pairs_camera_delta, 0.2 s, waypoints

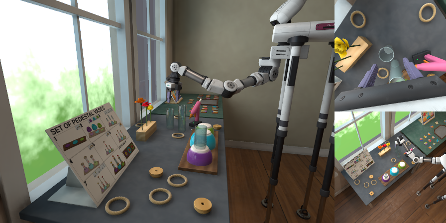R 40 -79 1349, -7 94 32, 72 -17 67, 69. Base. Camera 1255, 0 -97 -26

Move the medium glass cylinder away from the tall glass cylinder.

position x=-18 y=+5 z=+5 rotation rx=-3.4 ry=+1.7 rz=-3.3 | base forward=+0 left=+0 turn_left=+0.0
